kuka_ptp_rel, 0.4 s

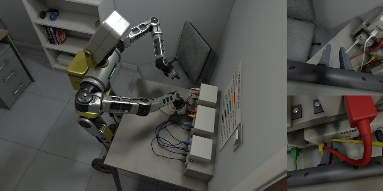R joints 74 -17 -119 42 -129 51 -93, 593 99 46, 65 1 -76, 1 -100 -1, 14. L joints 99 59 -118 126 -138 83 -69, 449 301 181, 53 36 -77, 57 -82 0, 23. Torso joints 426. Base. Camera 493 -754 1285, -16 59 -79, 96 28 1

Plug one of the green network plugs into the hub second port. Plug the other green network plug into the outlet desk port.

R: PTP_REL {A1 1.03, A2 1.03, A3 -0.10, A4 3.35, A5 -0.71, A6 1.12, A7 1.96}
R: GRIP(28.7)
L: PTP_REL {A1 0.35, A2 -0.12, A3 0.41, A4 0.39, A5 0.86, A6 0.08, A7 -0.39}
L: GRIP(59.7)
SET_base({forward -0.3, left -0.1, turn_left -0.01})
